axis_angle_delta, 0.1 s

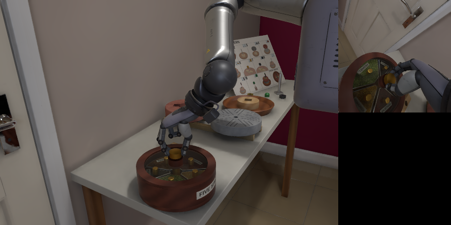R 353 93 100, 0 1 -100, 96 28 0, 21, tips 9 23 104, 20 57 105, 5 56 105, -8 34 50. Base. Camera 30 567 418, 54 -76 -36, -83 -56 -5

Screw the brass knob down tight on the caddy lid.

position: 0.1 0.0 -0.2; rotation: -0.01 0.01 -1.00 12.7; gripper: 0.6; thumb: 0.7 2.6 -1.0; index: -0.2 -1.3 -0.4; middle: -0.1 -1.2 -0.5; ring: 0.0 0.0 -0.1
base: 0.0 0.0 0.0
